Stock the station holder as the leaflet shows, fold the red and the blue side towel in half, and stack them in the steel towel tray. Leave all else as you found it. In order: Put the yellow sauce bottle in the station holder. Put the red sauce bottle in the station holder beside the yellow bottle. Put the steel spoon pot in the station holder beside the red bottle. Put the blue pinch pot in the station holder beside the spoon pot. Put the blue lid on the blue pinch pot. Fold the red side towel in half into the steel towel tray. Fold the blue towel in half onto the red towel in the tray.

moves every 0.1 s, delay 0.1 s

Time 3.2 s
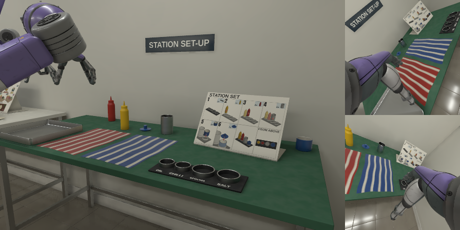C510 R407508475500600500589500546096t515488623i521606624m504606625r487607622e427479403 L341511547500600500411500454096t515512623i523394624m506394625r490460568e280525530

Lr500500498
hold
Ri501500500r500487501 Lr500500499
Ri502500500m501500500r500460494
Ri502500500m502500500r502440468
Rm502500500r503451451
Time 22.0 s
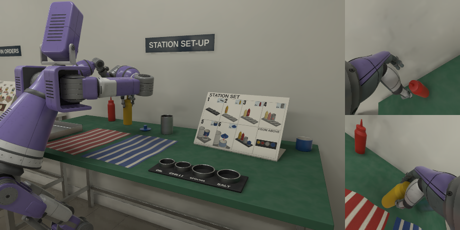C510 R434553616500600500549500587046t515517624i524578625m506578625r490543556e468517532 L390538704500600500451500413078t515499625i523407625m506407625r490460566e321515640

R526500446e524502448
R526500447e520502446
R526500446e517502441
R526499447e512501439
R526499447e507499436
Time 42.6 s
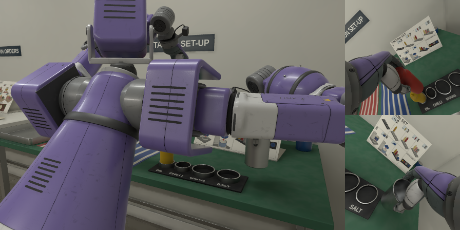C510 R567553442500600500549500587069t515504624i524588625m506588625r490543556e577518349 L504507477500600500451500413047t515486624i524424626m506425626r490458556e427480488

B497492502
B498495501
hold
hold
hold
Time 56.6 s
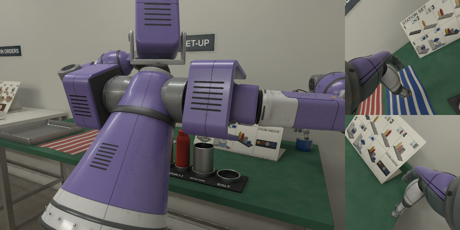C510 R627557481500600500524500597094t515492624i524601625m507601625r490540566e604521386 L485536531500600501451501413070t515496625i524412626m506411626r490460566e399506512

B565491500
B560492500
B552493499
B544494499
B534495500
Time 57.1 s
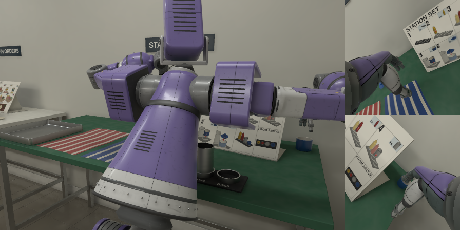C510 R645557505500600500525500597094t515492624i524601625m507601625r490540566e622521410 L504537555500600500451500413070t515496625i524412626m506411626r490460566e417506536

B523496500
B510498500
hold
hold
hold
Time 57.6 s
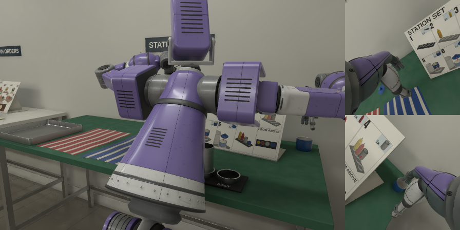C510 R649557509500600500525500597094t515492624i524601625m507601625r490540566e626521414 L507536559500600501451500413070t515496625i524412626m506411626r490460566e421506541

hold
hold
hold
hold
R502502504
R505505509
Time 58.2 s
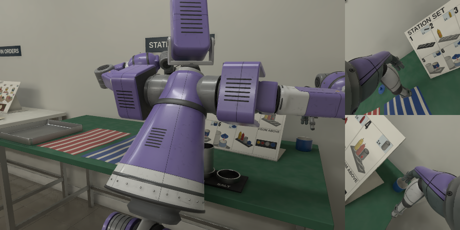C510 R649557510500600500525500597094t515492624i524601625m507601625r490540566e626521415 L507536560500600501451500413070t515496625i524412626m506411626r490460566e421506541

R509510519
R513514527
R517518535
R520520540
R519519538
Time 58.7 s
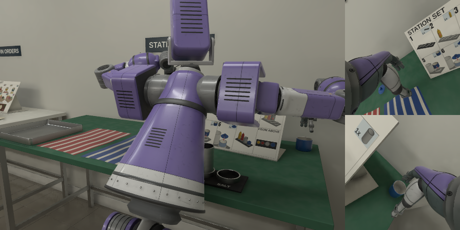C510 R657565524499600500524500597094t515492624i524601625m507601625r490540566e627526431 L507536560500600501451500413070t515496625i524412626m506411626r490460566e421506541

R516516532
R511511522
R507506514
R504502506
R502501503
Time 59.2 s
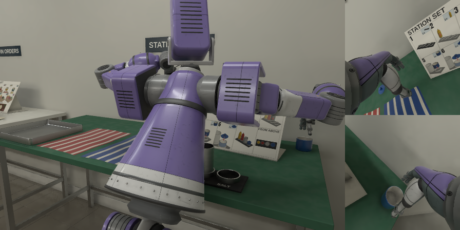C510 R662570534499600500525500597094t515492624i524601625m507601625r490540566e625528445 L507536560500600501451500413070t515496625i524412626m506411626r490460566e421506541

hold
hold
hold
R500503499t500503500i500497500m500497500
R499508500t500503501i500498501m500498500
R499515500t500509502i499495501m500495500r500500498
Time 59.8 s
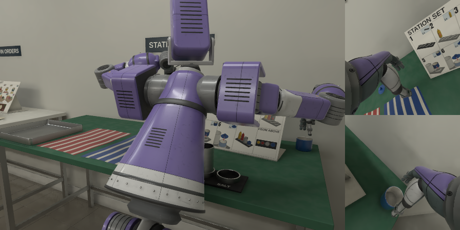C510 R662572534500600500525500597090t515494625i524599625m507599625r490540566e625529445 L507536560500600501451500413070t515496625i524412626m506411626r490460566e421506541

R498522501500501499500t500501500i500499500m500499500r500501500e500505499
R498525500t500506501i500496500m500497500r500500499
R499523500t500496499i500501499m500498500r500500501
R499518500t500500499i500497500m500495500
R500512500i500496500m500495500
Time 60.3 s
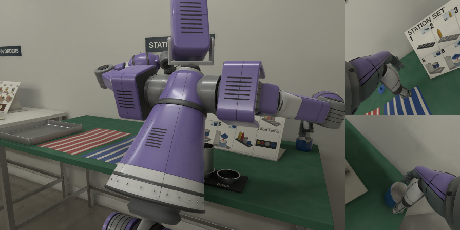C510 R662583534501600500525500597083t515497625i524596625m507594625r490540566e625532444 L507536560500600500451500413070t515496625i524412626m506411626r490460566e421506541

R500505500t500502499
Rt500503500i500497500
R500500500t500504500
Rt500504501m500497500
Rt500501500m500498500
Rt500503500i500496500m500495500
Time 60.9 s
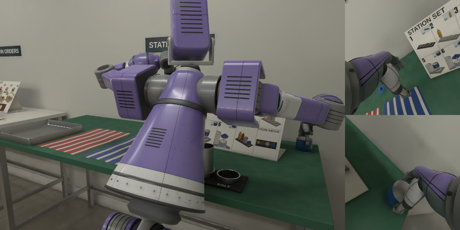C510 R662584534501600500525500597073t515502625i524591626m507589625r490540566e624533444 L507536560500600501451500413070t515496625i524412626m506411626r490460566e421506541

Rt500502499m500495500
Rt500503500i500496500m500499500
Rt500499500i500496500m500501500
Rt500499500i500496500
Rt500506500i500499500m500497500
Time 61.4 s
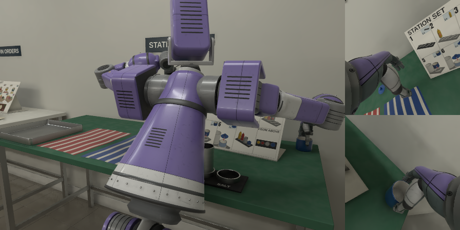C510 R662584534501600500525500597069t515503625i524586626m506587625r490540566e624533444 L507536560500600501451500413070t515496625i524412626m506411626r490460566e421506541

Rt500514500i500497500m500493499r500500497
Rt501520500i499494500m500491499
Ri499492500r500500497
Rt501518499i499491500m500490499r500500497
hold
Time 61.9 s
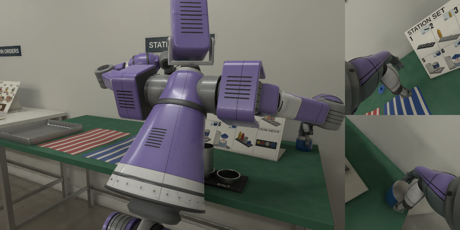C510 R662584534501600500525500597065t515506625i524587626m506586625r490540562e624533444 L507536560500600501451500413070t515496625i524412626m506411626r490460566e421506541

Rr500500497
hold
R500499500r500501497
R500495500
R500488500
R499476497r500501498
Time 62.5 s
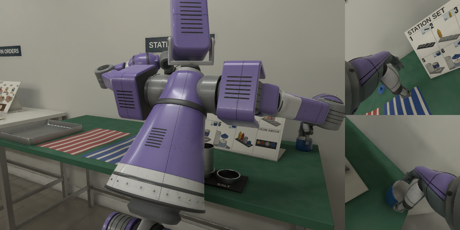C510 R662583534501600500525500597065t515506625i524586626m506586625r490541558e625532444 L507536560500600500451500413070t515496625i524412626m506411626r490460566e421506541

R498466493499501501500
R496463480499502501500
R494465467500504500500
R492469456500505500500
R490471452500506501500
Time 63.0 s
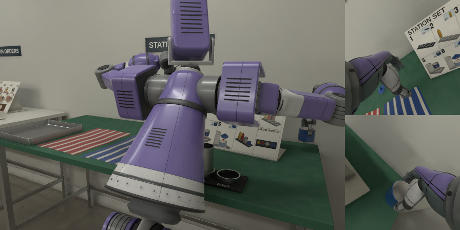C510 R660566525501600500529500596065t515506625i524586626m506586625r490542556e627526430 L507536560500600500451500413070t515496625i524412626m506411626r490460566e421506541

R490473451500506501500
R490472450500506501500
R490472450499506500500
R490473451499506501500
R490473451500506501500
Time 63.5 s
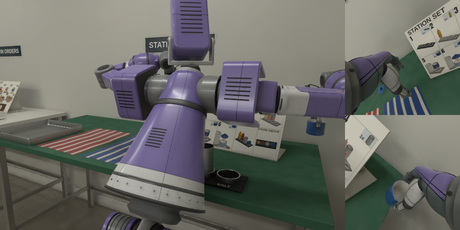C510 R654552500501600500540500592065t515506625i524586626m506586625r490542556e624518405 L507536560500600500451500413070t515496625i524412626m506411626r490460566e421506541

R490474452500506501500
R491476457499505501500
R493479463499504500500e486492471
R495485474500503500500
R497491485
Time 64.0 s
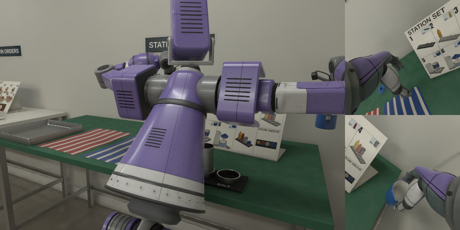C510 R649540478501600500548500588065t515506625i524586626m506586625r490542556e615512388 L507536560500600500451500413070t515496625i524412626m506411626r490460566e421506541

R499496493
hold
hold
hold
B499501500
B499504500
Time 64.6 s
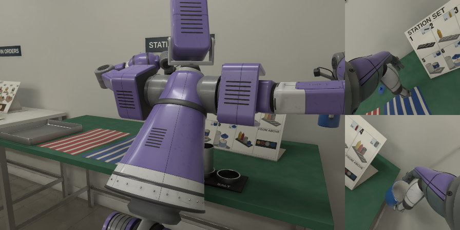C510 R648539476500600500548500587065t515506625i524586626m506586625r490542556e614512386 L507536560500600501451500413070t515496625i524412626m506411626r490460566e421506541

B499507500
B499510500
B498513500
B498515500
B497518500
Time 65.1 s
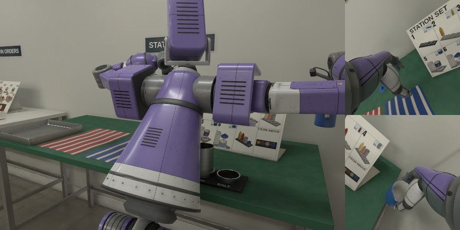C510 R644539477500600500548500587065t515506625i524586626m506586625r490542556e609512388 L503536561500600501451500413070t515496625i524412626m506411626r490460566e416506543

B497520500
B496523499
R499499500 B496525499
B496528499
B496530500
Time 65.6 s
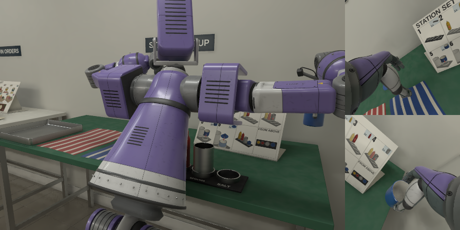C510 R633539481500600500549500587065t515506625i524586626m506586625r490542556e598512392 L492536565500600501451500413070t515496625i524412626m506411626r490460566e405506547

B495532500
B494534500
B494536500
B495537500
B495538499
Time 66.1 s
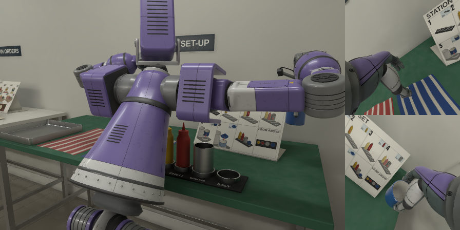C510 R617539487500600500549500587065t515506625i524586626m506586625r490542556e581512399 L476536571500600501451500413070t515496625i524412626m506411626r490460566e388506553

B494539499
B493541499
B493541500
B494541500
B494541500
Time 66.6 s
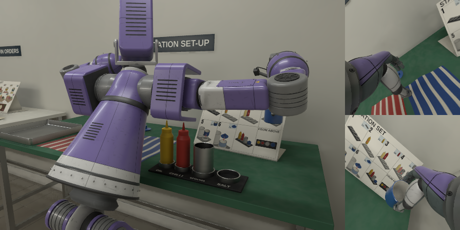C510 R597539494500600500549500587065t515506625i524586626m506586625r490542556e561512406 L456536579500600501451500413070t515496625i524412626m506411626r490460566e369506561

B494543499
B494543499
B493542499
B493541500
B494541500
